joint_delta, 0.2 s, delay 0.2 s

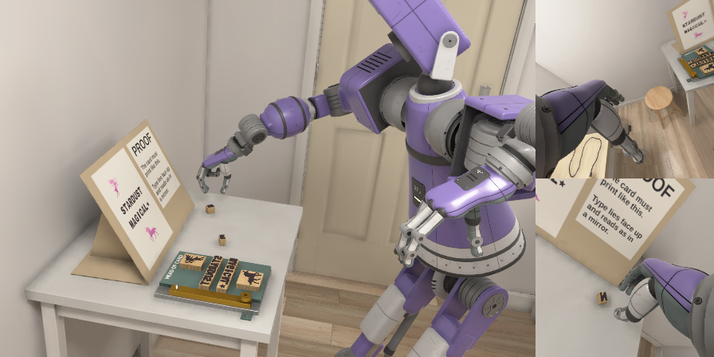R joints -15 69 16 104 42 -46 46, 390 -506 66, -1 0 -100, 91 -42 -1, 35, tips 14 22 125, 24 72 125, 6 72 126, -10 40 66. L joints 109 122 -61 141 105 -71 13, 269 359 363, 0 0 -100, -98 17 0, 96, tips 15 12 123, 21 -106 124, 4 -106 125, -13 -107 122. Torso joints 476. Base. Camera 746 892 747, -32 -86 -40, -94 32 8

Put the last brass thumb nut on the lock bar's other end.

R799503287235660557271499t500500500i500499500m500500500r500500499 L501500504500503497500500i500500500m500500500 T499
